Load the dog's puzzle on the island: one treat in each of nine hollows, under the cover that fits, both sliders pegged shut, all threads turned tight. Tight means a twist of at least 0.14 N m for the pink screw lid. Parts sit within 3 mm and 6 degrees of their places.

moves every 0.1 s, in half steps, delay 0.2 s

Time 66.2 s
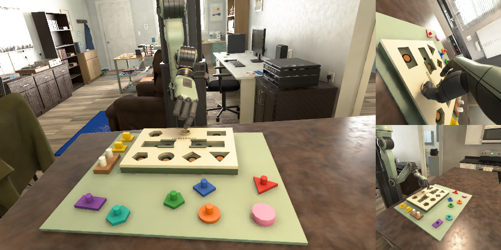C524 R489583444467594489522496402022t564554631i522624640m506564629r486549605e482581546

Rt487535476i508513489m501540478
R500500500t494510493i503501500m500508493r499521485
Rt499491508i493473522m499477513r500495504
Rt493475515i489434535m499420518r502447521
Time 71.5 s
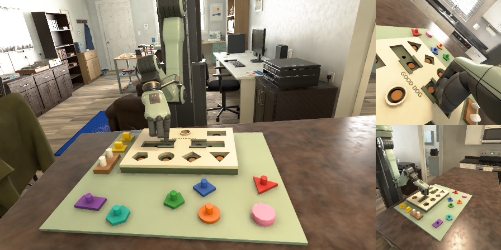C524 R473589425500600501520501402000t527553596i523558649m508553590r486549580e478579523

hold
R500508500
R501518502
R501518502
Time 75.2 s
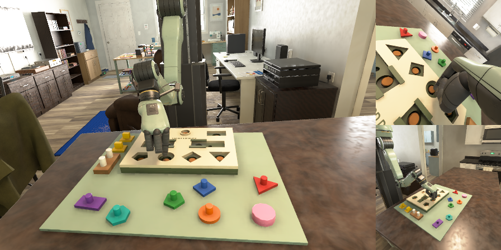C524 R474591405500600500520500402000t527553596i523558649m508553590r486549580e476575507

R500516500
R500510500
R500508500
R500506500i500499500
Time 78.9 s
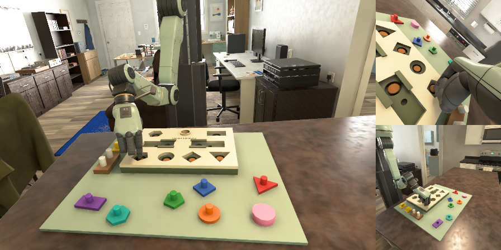C524 R453593408500600500519500402000t527553596i523558649m508553590r486549580e470575508

R500504500i500499500
R500504500
R501504502i500501500
hold
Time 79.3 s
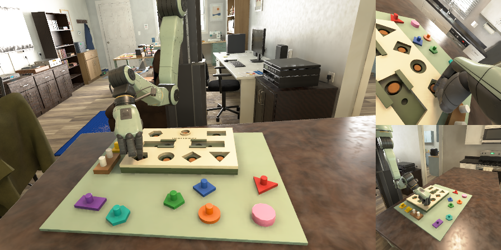C524 R453594408500600500519500402000t527553596i523557649m508553590r486549580e470575508

R499502503
R499500503i499503501
R499498503
R500494500
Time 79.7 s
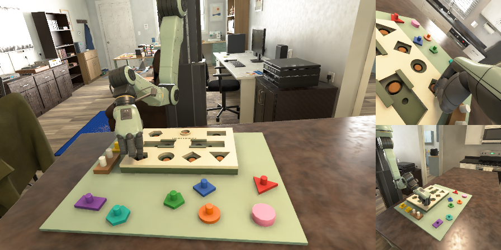C524 R453594408500600500519500402000t527552597i523556648m508553590r486549580e470575509

R500486500
R500478500i500499500
R500476500
R500478500
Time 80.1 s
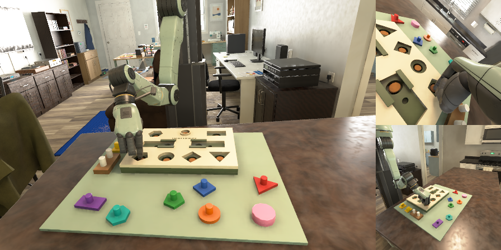C524 R453592408500600500519500402000t527553596i523559649m508553590r486549580e470575508

R500486500
hold
hold
hold
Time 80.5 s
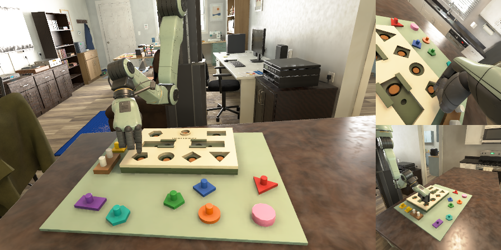C524 R453588408500600500519500402000t527553596i523557649m508553590r486549580e469574507

R504488516
R507480537
R511486565
R514494586
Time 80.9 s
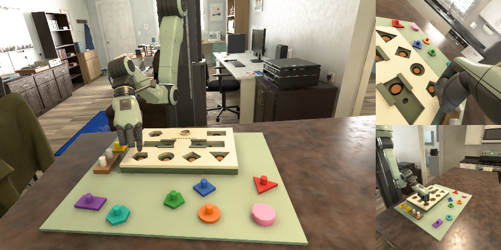C524 R453587411500600500519500402000t527553596i523557649m508553590r486549580e469574507

R517498596
R519500599
R518506598502498499500
R517512591
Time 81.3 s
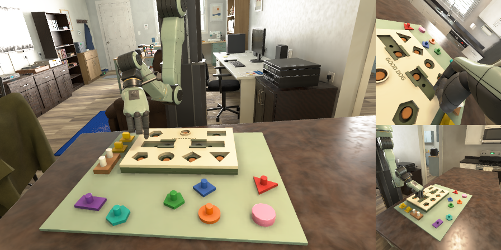C524 R457585432500600499519499402000t527553596i523557649m508553590r486549580e475579525

R511522565
R507532537
R503524514
hold
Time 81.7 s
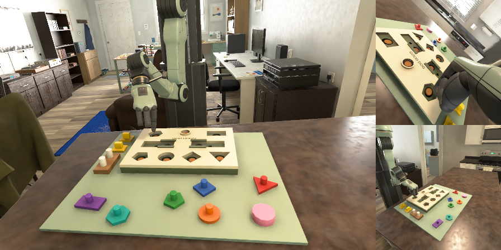C524 R460589447500600499520499402000t527553596i523557649m508553590r486549580e480581537

hold
R500500500
R500502500
R501508502
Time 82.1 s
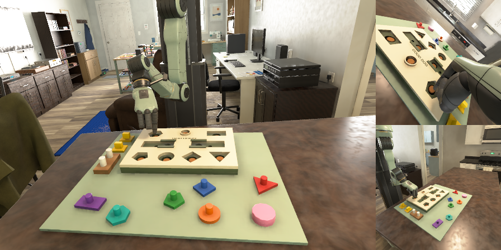C524 R460591447500600500520500402000t527553596i523557649m508553590r486549580e482581540

R501514502
R498516501
R498512501
R500508500
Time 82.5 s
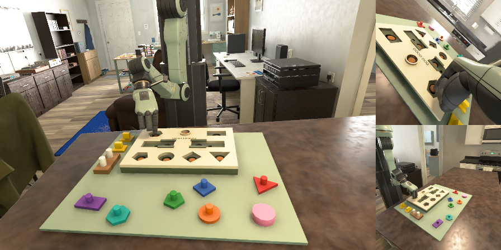C524 R460593448500600500520500402000t527553596i523557649m508553590r486549580e482581541

R500506500
Ri500499500
R501504502
R501504502i500501500
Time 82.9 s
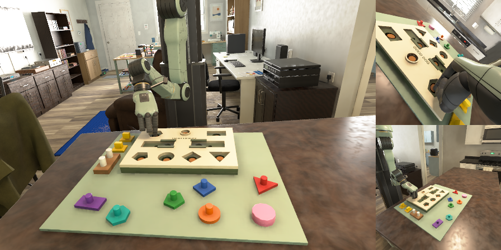C524 R460594448500600500520500402000t527553596i523557649m508553590r486549580e483581542

R502504503
R500502504i500502501
Ri499503501
R501500502
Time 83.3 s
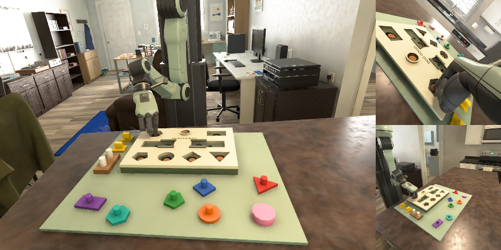C524 R460594448500600500520500402000t527552597i524556648m508553590r486549580e483581542

R501496502
R500486500
R499478498
R500476500i500499500
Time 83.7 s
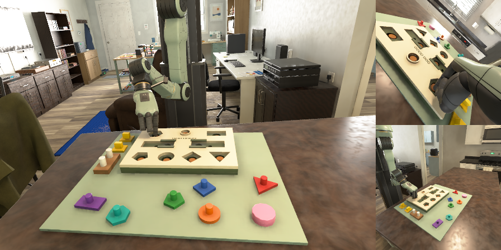C524 R460593449500600500520500402000t527553596i523558649m508553590r486549580e483581542

R500478500
R500486500
hold
Ri500501500
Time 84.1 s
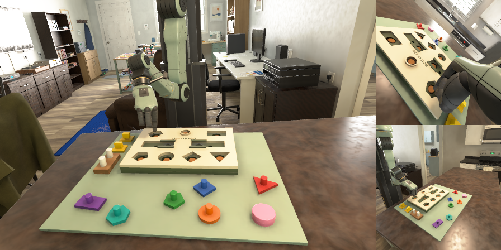C524 R460589448500600500520500402000t527553596i523557649m508553590r486549580e482581540

hold
R502498499
R511488491
R527480482
R550486467
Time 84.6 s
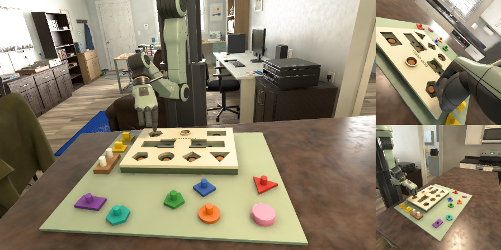C524 R461588448500600500520500402000t527553596i523558649m508553590r486549580e481581538

R568494454
R577498449
R581500447
R581500447
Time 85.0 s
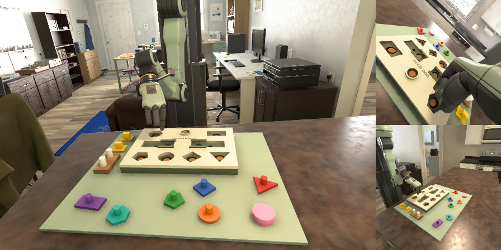C524 R473586440500600500520501402000t527553596i523558649m508553590r486549580e481581533

R582500449
R579500448
R574504451
R554518465
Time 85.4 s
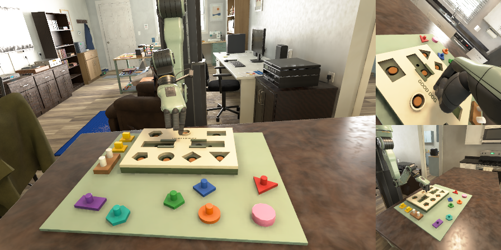C524 R488586430499600501520501402000t527553596i523558649m508553590r486549580e482580527

R530528481
R510518494
R502506499
hold
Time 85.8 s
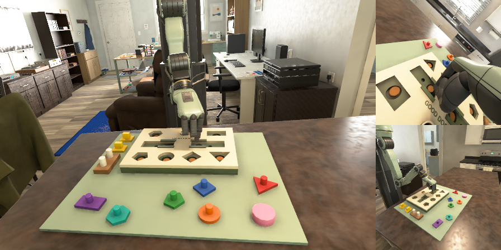C524 R500589422500600501520501402000t527553596i523558649m508553590r486549580e484579522

hold
R498510501
R498518501
R498520501
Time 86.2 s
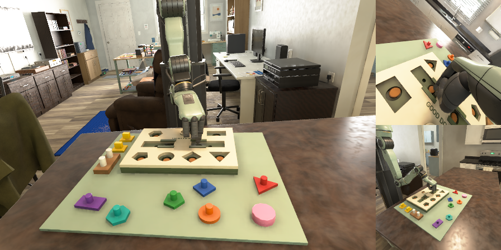C524 R501590422500600500520500402000t527553596i523558649m508553590r486549580e484579523

R500516500
R500510500
R500506500i499504501
Ri499504501
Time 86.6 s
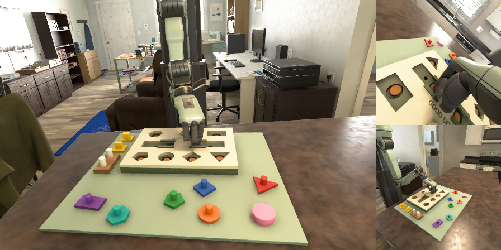C524 R501594422500600500520500402000t527553596i523558649m508553590r486549580e484580525

Ri499504502
R501504502i499505502
R502504503i500498500
R502504503i500501500
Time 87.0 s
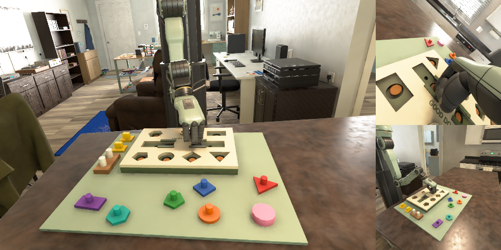C524 R501594422500600500520500402000t527553596i523558649m508553590r486549580e484580525

R500504504i500497499
R499500503i500498499
R501496502i500500499
R500486500
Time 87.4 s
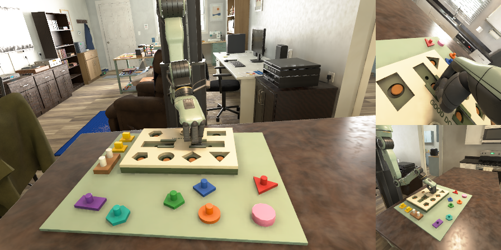C524 R501594423500600500520500402000t527553597i523556649m508553590r486549580e484580526

R500478500i500502501
R500472500
R500472500
R500482500
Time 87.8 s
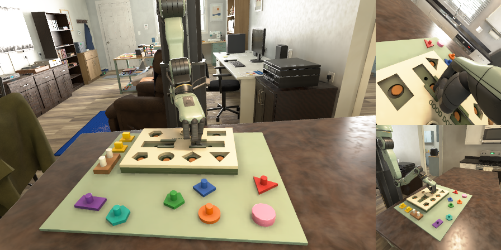C524 R501591423500600500520500402000t527552597i523556649m508553590r486549580e484580524

R500494500
hold
hold
R510490510
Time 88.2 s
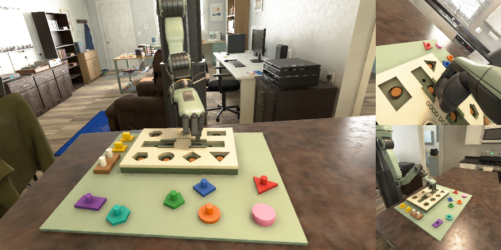C524 R501588423500600500520500402000t527553596i523557649m508553590r486549580e484579522

R524480523
R542484541
R555496556
R562506561
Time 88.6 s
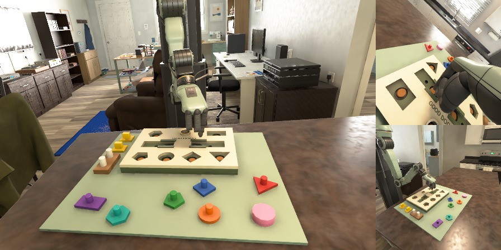C524 R506585428500600500520500402000t527553596i523557649m508553590r486549580e485580525

R559512559
R541526539
R520534519
R507524508
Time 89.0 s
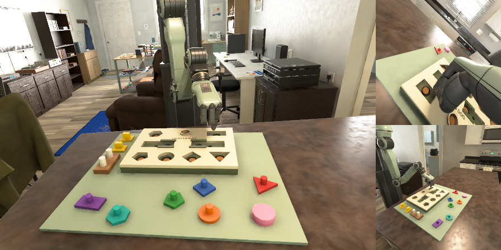C524 R518588440500600500520500402000t527553596i523557649m508553590r486549580e485581535

hold
hold
hold
R501506497
R501514497
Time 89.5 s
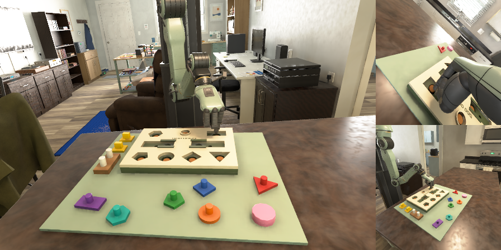C524 R519591441500600500520500402000t527553596i523557649m508553590r486549580e484581537

R499514498
R500510500
R500508500
R500506500
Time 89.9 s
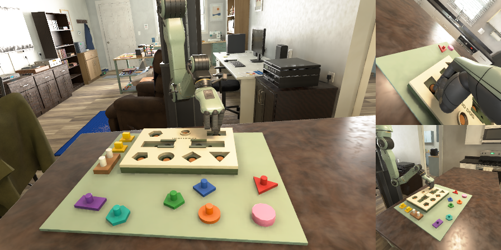C524 R519593441500600500520500402000t527553596i523557649m508553590r486549580e484581538

R500504500
hold
R499504503
R498502504i499501500
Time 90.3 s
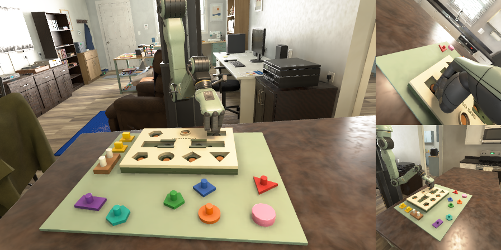C524 R519594441500600500520500402000t527553596i524557649m508553590r486549580e484581539

R498502504
R499502503
R499498503
R500494500i499503501
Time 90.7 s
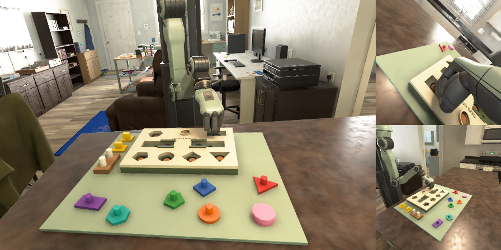C524 R519594441500600500520500402000t527552597i523556649m508553590r486549580e483581540

R500486500i499502501
R500478500i500501500
R500476500
R500478500
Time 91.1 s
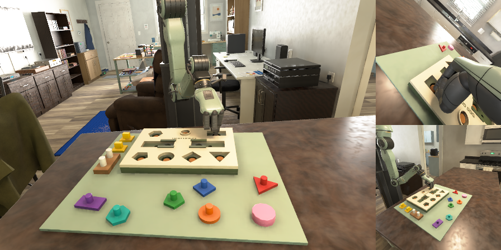C524 R519593441500600500520500402000t527553597i523558649m508553590r486549580e484581539

R500486500
R500494500
hold
hold
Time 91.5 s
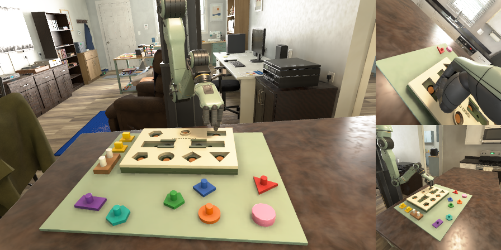C524 R519588442500600500520500402000t527553596i523558649m508553590r486549580e485581536

R500490500
R500478500
R500474500
R500476500
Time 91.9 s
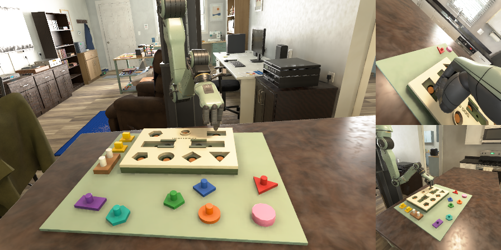C524 R519587441500600500520500402000t527553596i523558649m508553590r486549580e485581536

R500484500
hold
hold
hold
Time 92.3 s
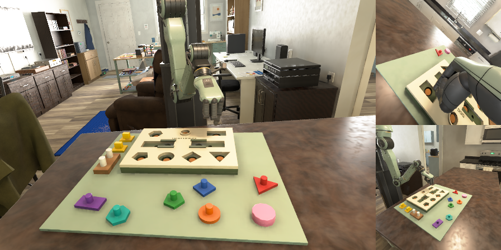C524 R519582441500600500520500402000t527553596i523558649m508553590r486549580e486581532

Rt500500503i500503502m500500501
Rt499499518i499520505m499501513
Rt496480544i500541505m498516539
Rt494447548i503551501m499551555
Rt494441532i506542497m501567544
Rt497455510i507526496m502551520
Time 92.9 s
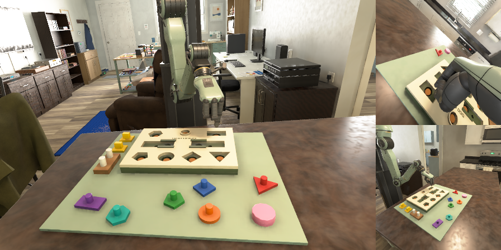C524 R519583442500600500520500402008t524545628i522587654m507558617r486549580e486581532

Rt499478499i505517496m502529503
Rt499491498m501512500
hold
R501498497t500502501i501498500m500497500
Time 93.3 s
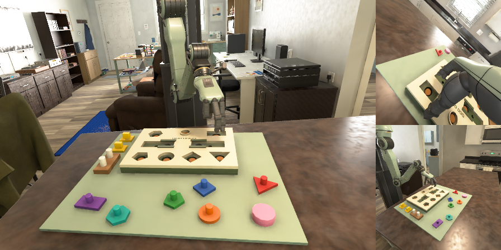C524 R519583442500600500520500402113t520490648i530622650m508621650r486549580e486581532

R497488483t500506501i500494501m500492500
R492480465t500510501i500491500m500489500
R485484437t500511501i500490500m500489500
R482494416t500508500i500490500m500489500
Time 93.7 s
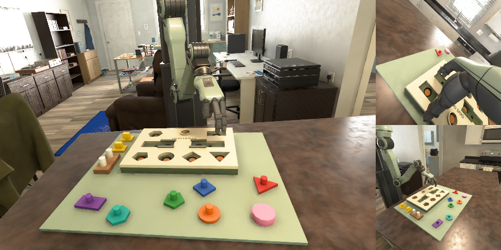C524 R518581440500600500520500402112t520490648i531621650m508621650r486549580e487580530

R479500406t500506500i500490500m500489500
R477500403t500503499i500490500m500489500
R477498403t500502498i500489500m500489500
R479498402t500505499i500489500m500489500
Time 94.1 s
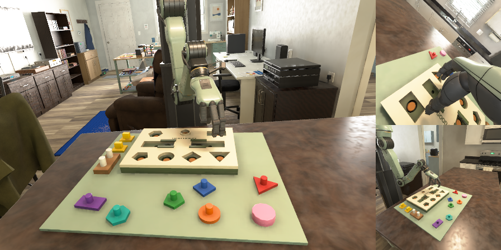C524 R515580423500600501520501402087t520502651i530608650m508607650r486549580e489577515

R479498402t500508500i500489500m500489500
R477500403t500510500i500489500m500489500
R477502403t500511500i500489500m500494500
R477504403t500511500i500495500m500495500
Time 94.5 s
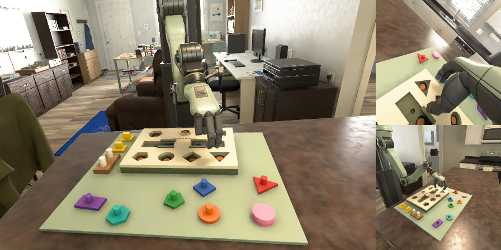C524 R509579399500600501520501402065t520508649i530593650m508592650r486549580e489570495

R481518410t500511500i500496500m500496500
R483534422t500511500
R490546450496502500500t500501500i500497500
R494544478t500502499i500497499m500497499r500500497
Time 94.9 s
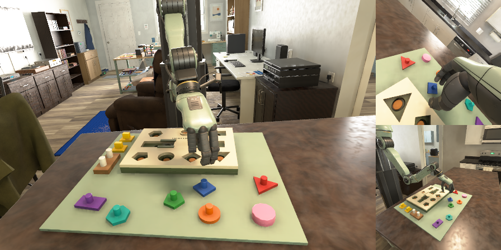C524 R505581380500600501520501402046t520520649i530585650m508585650r486549580e487563484

R498530497t500502500i500499500m500499500r500500499
Rt500502500
Rt500504500i500499500m500499500r500500499
R502500499t500501500i500501500m500501500r500500501
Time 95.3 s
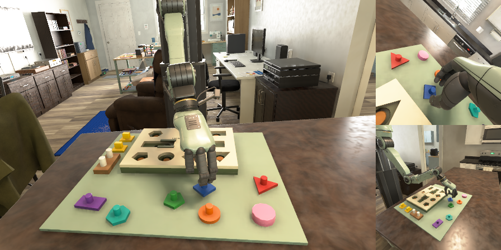C524 R503590373500600500520500402038t520525648i530582650m508582649r487549578e487562482

R502502499t500504500i500499500m500499500
R501510497t500505500i500496500m500496500
R501518497m500495500
R502522499t499505500i500495500m500495500
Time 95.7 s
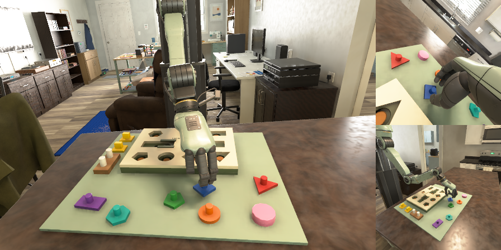C524 R503590373500600499519499402034t520529649i530582650m508582650r487548579e487562483

R502524499t499504500i500495500m500495500
R500518500t500504500i500495500m500495500
R500510500t500504500i500495500m500495500
Rt500504500i500495500m500495500
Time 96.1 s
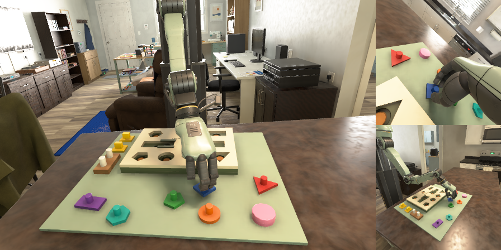C524 R504595373500600500519500402022t519535649i530575650m508575650r487549580e487563484

R500502500t500504500i500495500m500495500
Rt500504500i500495500m500495500
Rt500499500i500494500m500495500
Rt500503499i500498499m500499499
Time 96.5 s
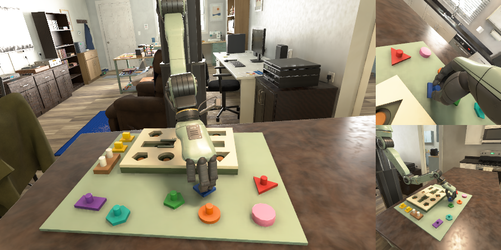C524 R504596373500600499519499402012t520539649i530570650m508570650r487549580e487563484

Rt501508497i499497498m500498498r500500498
Rt501515496i499497498m500497497r500500496
Ri499495498m500495497
R498496501r500500496
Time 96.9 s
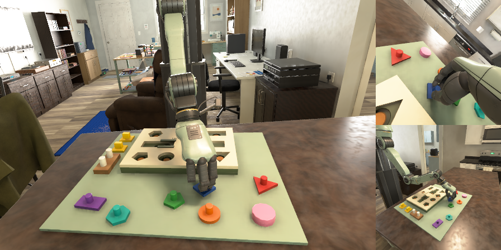C524 R504596373500600499519499402010t520539648i531568650m508569650r487549579e487563484

R499478503m499494498r500500497
R498458508r500500497
R494442526r500501497
R486438549
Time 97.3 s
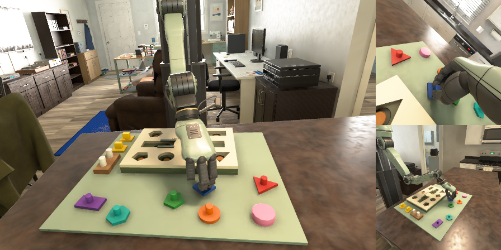C524 R504594373500600499519499402009t519541648i531568650m508569649r487549574e487563484

R481456573t502511497i499494498r500501497
R476478587
R476494592r500501497
R478504586
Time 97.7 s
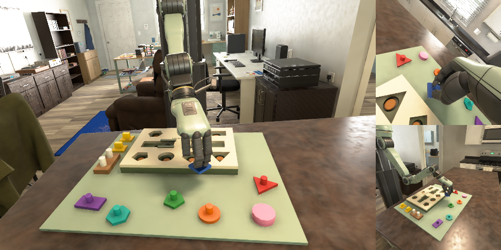C524 R500582386500600499519499402008t519541648i531568650m508568650r486550570e485568492

R483518563
R490528535r500501499
R497522515
R500508504503500501500
